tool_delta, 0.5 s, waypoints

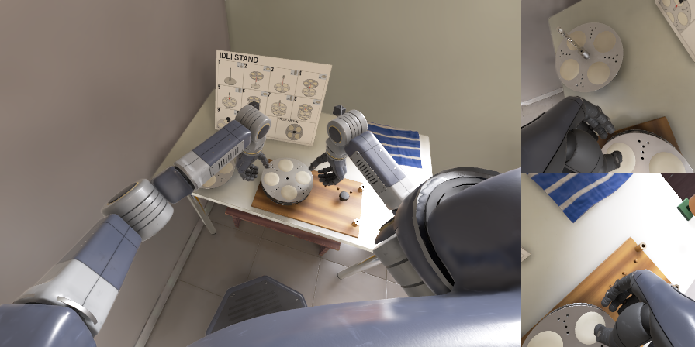R 186 614 397, -53 84 12, 84 54 -6, 26, tips 15 26 124, 21 67 125, 4 68 125, -12 68 122, -27 70 109. L -1 615 411, 54 84 5, 84 -54 -6, 26, tips 15 -26 125, 21 -68 125, 4 -67 125, -13 -68 121, -28 -70 109. Base. Camera 710, 0 85 53, 100 0 0

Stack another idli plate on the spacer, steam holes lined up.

R499509521502503501500m500500500r500499500l500500500 L498494514498502500499t500500500i500500500m500500500r500501501l500500500 B500500500
